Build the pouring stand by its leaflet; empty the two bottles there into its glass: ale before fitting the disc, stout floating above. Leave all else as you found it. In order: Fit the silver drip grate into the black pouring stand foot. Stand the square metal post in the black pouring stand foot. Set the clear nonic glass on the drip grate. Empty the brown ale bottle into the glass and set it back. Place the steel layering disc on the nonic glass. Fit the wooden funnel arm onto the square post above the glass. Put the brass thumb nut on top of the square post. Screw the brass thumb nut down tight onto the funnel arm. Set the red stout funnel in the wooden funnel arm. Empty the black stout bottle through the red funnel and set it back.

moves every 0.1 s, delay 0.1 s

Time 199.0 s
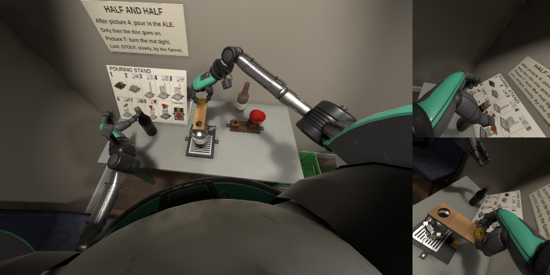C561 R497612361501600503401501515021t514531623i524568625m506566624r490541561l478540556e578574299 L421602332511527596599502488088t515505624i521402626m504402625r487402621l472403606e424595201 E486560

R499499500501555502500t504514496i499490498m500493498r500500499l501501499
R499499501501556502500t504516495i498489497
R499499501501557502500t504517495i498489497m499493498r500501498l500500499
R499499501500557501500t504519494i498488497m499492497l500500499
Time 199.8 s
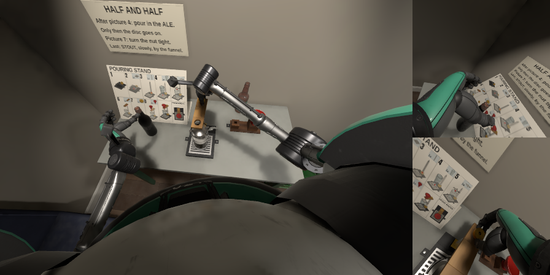C561 R496612361499600502513498599020t514531624i524567625m506564624r490542558l478541553e563588289 L421602332511527596599502488088t515505624i521402626m504402625r487402621l472403606e424595201 E486560

R499499499500535499500t504517494i498489497m500493497r500501498
Rt504516495i498490497m500494498
R501499500t504512497i498492498m500496499l500500499
Rt503509498i499493498m500498499
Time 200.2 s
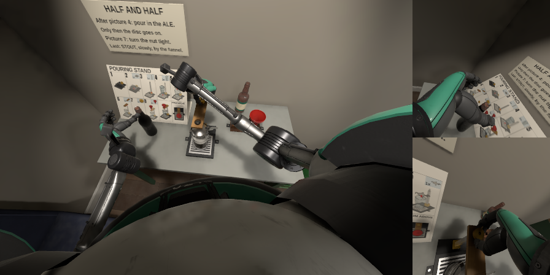C561 R496612361500600503559498581020t515531624i524567625m506564624r490543556l478541552e549587291 L421602331511527596599502488088t515505624i521402626m504402625r487402621l472403606e424595201 E486560

Rt503509498i499493498
hold
R499499500500498500500t501505499i499497499m500499500
R500499500500495500500t499500500i499500500m500500501
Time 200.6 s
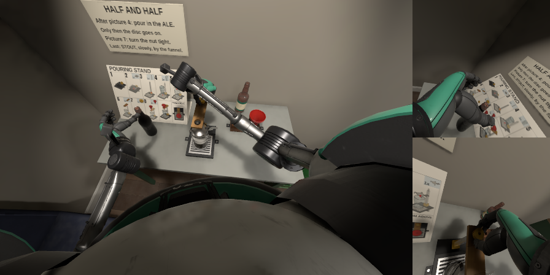C561 R496612361500600503559498581021t515530624i524567625m506565624r490543556l478541551e548587291 L421602332511527596599502488088t515505624i521402626m504402625r487402621l472403606e424595201 E486560

R501499500500482500500t500499500i500501500m500501500
R501499499500464499500t500499500i500501500m500502500
R501499498501450498500t500498500i500502500m500502500
R500500497501445498500t500498500i500502500m500503500e554492499
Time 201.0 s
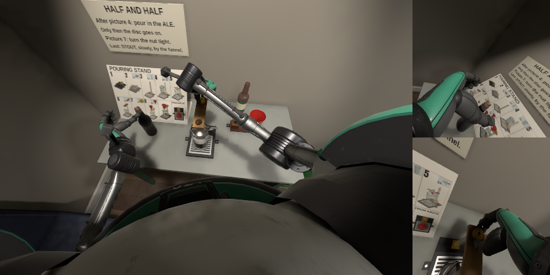C561 R496612361500600503537498593025t515528624i524569626m506566625r490543556l478541551e556588290 L421602332511527596599502488088t515505624i521402626m504402625r487402621l472403606e424595201 E486560

R500500497500444499500t500492500i500506500m500508500r500498504l501499503
R500500497499444499500i500504500m500507500r500499503
R500499498500444499500m500504500r500498506l501498506
R501500499500444499500l500499504
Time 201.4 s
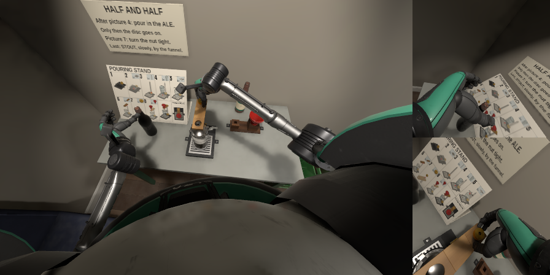C561 R496612360501600503461498592038t515521624i524574626m506573625r490542559l478540553e575583291 L421602332511527596599502488088t515505624i521402626m504402625r487402621l472403606e424595201 E486560

R501500500500444500500r500500504l500500502
R501500501499444500500r500500502l500500502
R501499501500444499500r500500502
R500499502500444499500
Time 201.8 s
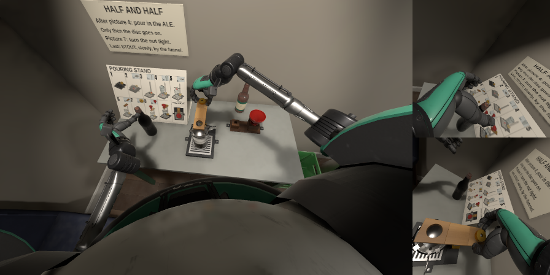C561 R496612360501600504407500538040t515519624i524574626m506574625r490541564l478539557e581574297 L421602332511527596599502488088t515505624i521402626m504402625r487402621l472403606e424595201 E486560

R500500501499444499500r500500502l501500501
R499499501499444499500r500499501
R499499500500444499500l500500501
R499499501500444498500
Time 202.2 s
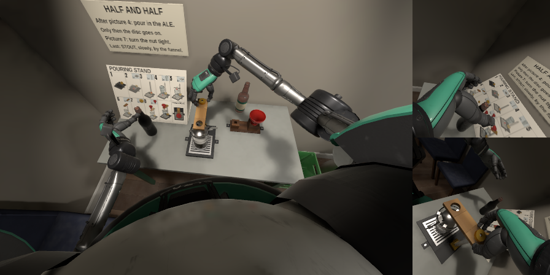C561 R497612360500600504404501471040t515519624i524574626m506574625r490541566l479539559e570568307 L421602332511527596599502488088t515505624i521402626m504402625r487402621l472403606e424595201 E486560

R500499500500455498500
R500499500500473499500
R501500500500488499500
hold
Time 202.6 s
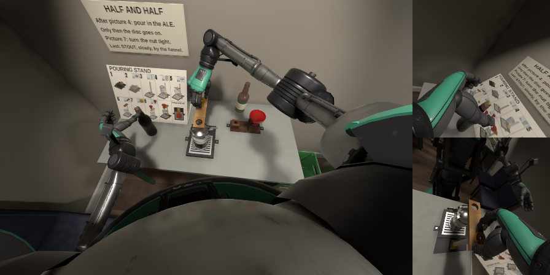C561 R496612360499600504447503416040t515519624i524574626m506574625r490540566l478539560e554560314 L421602331511527596599502488088t515505624i521402626m504402625r487402621l472403606e424595201 E486560

hold
hold
hold
hold
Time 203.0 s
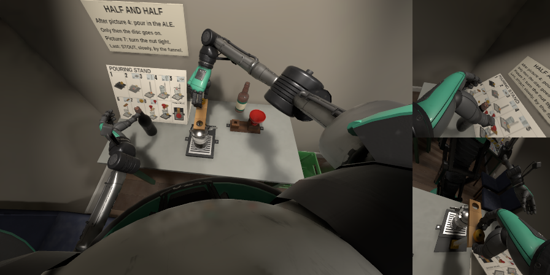C561 R496612360499600504450503414040t515519624i524574626m506574625r490540566l478539560e552559314 L421602332511527596599502488088t515505624i521402626m504402625r487402621l472403606e424595201 E486560

R501500500t500506500i500494500m500495500
R503501500t500511500m500490500
R503501500500501500500t500505500i500494500m500496500
R501501499500503500500t500498500i500494500m500499500
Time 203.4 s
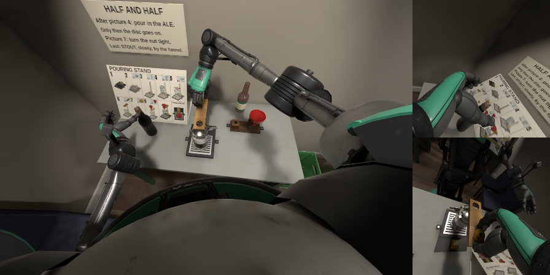C561 R497612360500600504449503414031t515523625i524570626m506569625r490540566l478539560e552559314 L421602332511527596599502488088t515505624i521402626m504402625r487402621l472403606e424595201 E486560

R500500500500508500500t501508498i500495499m500497499l501500499
R500500500500515500500t502519495i499491497m500491497r500500497l501500497
R500500501500530501500t502526492i498489496m499488496
R500500500500545502500t503522493i498488496r500500497l501500497
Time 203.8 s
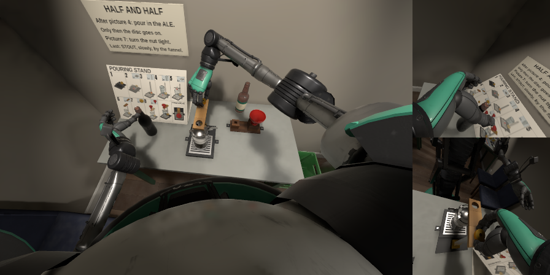C561 R497612360500600504443503418024t515527624i524565625m506566625r490540566l479539559e555561313 L421602332511527596599502488088t515505624i521402626m504402625r487402621l472403606e424595201 E486560

R500499500500554502500i498488496r500500497l500500498
R500499500500556502500t504523492i498487496m500489496l500500498
R499499501500556502500r500500497l500500498
R499499501500556503500
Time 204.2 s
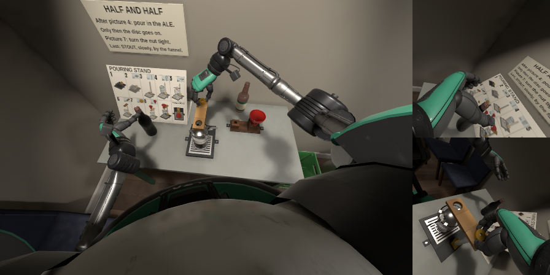C561 R497612361501600503403502476021t514529624i523565625m506565624r491540561l479539555e572570305 L421602332511527596599502488088t515505624i521402626m504402625r487402621l472403606e424595201 E486560

R498499500501556503500t504521493i499488496m500491496r500501497l500501498
R499499499501555502500t504519494i499489497m500491497l500501498
R499499500501555502500t504517495i498490497m500492497r499501498
R499499501500556502500t503516495i498491497r499501499l500501499
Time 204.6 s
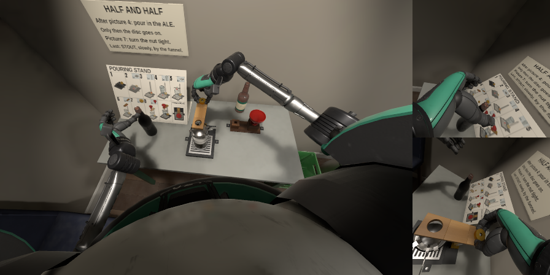C561 R497612361501600503414499551021t514529624i524565625m506565625r491540558l479540552e582575295 L421602332511527596599502488088t515505624i521402626m504402625r487402621l472403606e424595201 E486560

R498499501500556502500t503515496m500493497l500501499
R498499500500556501500t503514497i499491498m500493498r500502499l500501499
R499499500501557501500t503514496
R499499500501557501500e450512501
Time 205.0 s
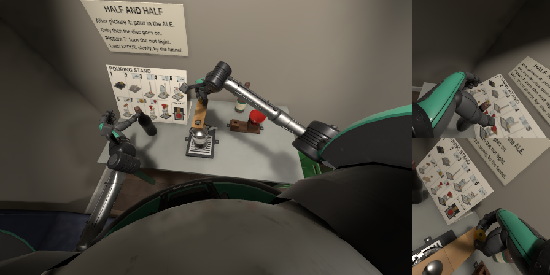C561 R496613361499600502465498594022t514528624i524565625m506565625r490541557l478541551e574583291 L421602332511527596599502488088t515505624i521402626m504402625r487402621l472403606e424595201 E486560

R499499501500556501500t503514496i498492497m500494497
R499499501499552500500t503512497i498493498m500495498
R499499499500534500500
R499498499500515499500t503513497m499494498
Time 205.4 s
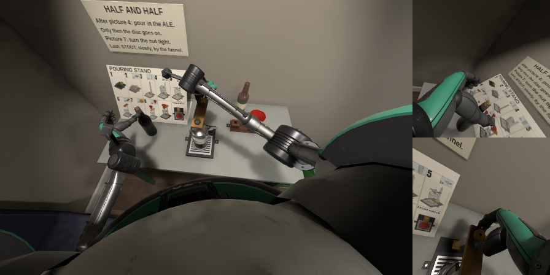C561 R496613361499600503548498587022t515528624i523565625m507565625r490543556l478542551e554587291 L421602332511527596599502488088t515505624i521402626m504402625r487402621l472403606e424595201 E486560

Rt502511497i499493498m499495498
Rt502509498i499494498m500496499
hold
R500499499
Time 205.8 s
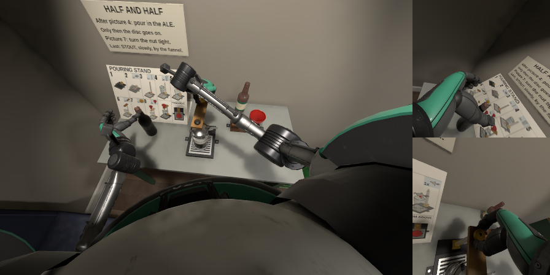C561 R496613361500600503560498580022t515528624i523565625m506565625r490543556l478542551e549587292 L421602332511527596599502488088t515505624i521402626m504402625r487402621l472403606e424595201 E486560

R500499499500498500500t501505499i500497499m500498499
R500499499500494500500t500501500i500500501m499500500
R500499500500481499500t500499500i500501500m500501500
R501499499500463499500t500499500i500501500m500502500e538499499
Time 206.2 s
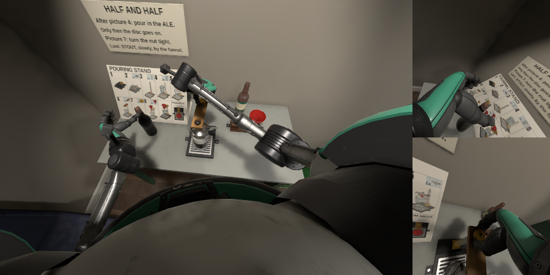C561 R496612361500600503557498582024t515527624i524566626m506566625r490543556l478542551e551587291 L421602332511527596599502488088t515505624i521402626m504402625r487402621l472403606e424595201 E486560

R501499498500450499500t500498500i500502500m500503500
R501499497500445499500t500498500i500503500m500503500
R501500497500444499500t500493500i500507500m500506500r500500503l500499503
R500500497500444499500t500494500r500499504e545480504
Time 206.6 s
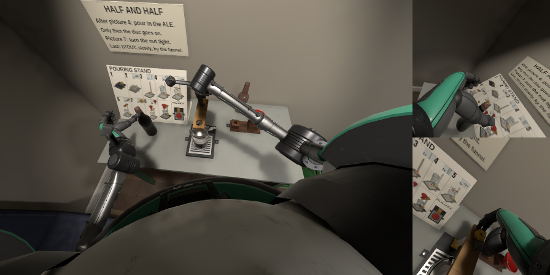C561 R496612360500600503499497600029t515525625i524568626m506569625r490543556l478542551e567586291 L421602332511527596599502488088t515505624i521402626m504402625r487402621l472403606e424595201 E486560

R500500498500444499500m500504500r500497504l501498506
R501499500500445499500r500498505
R501499501500445499500r500499505l500500503
R501500501500444500500r500501503l500500502
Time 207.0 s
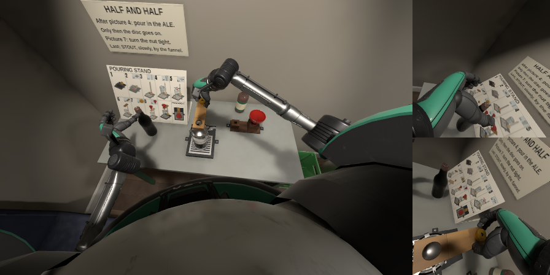C561 R496612359502600503429499570040t515519625i524574626m506574625r490540562l479539557e582577294 L421602332511527596599502488088t515505624i521402626m504402625r487402621l472403606e424595201 E486560

R500500501499444500500r500500502l500500502
R500499501499444499500r500500502
R499499501500444499500
R499499501500444499500
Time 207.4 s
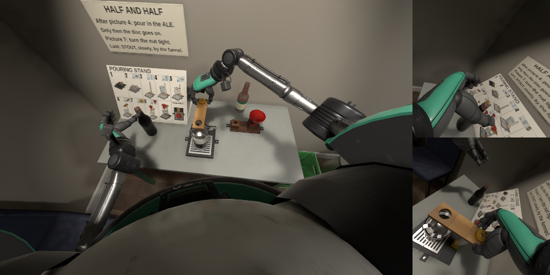C561 R497612360501600504400501500040t515519625i524574626m506574625r490540565l478539559e578570302 L421602332511527596599502488088t515505624i521402626m504402625r487402621l472403606e424595201 E486560

R499499500500444499500
R500499501500444498500
R500499501500454498500
R500499500500472498500
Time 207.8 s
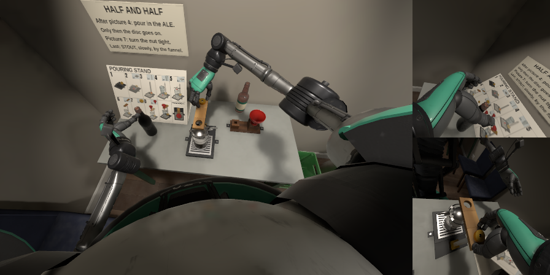C561 R496612360499600504429503429040t515519625i524574626m506574625r490540566l478539559e560563312 L421602332511527596599502488088t515505624i521402626m504402625r487402621l472403606e424595201 E486560

R501500500500488499500
hold
R501500500
hold
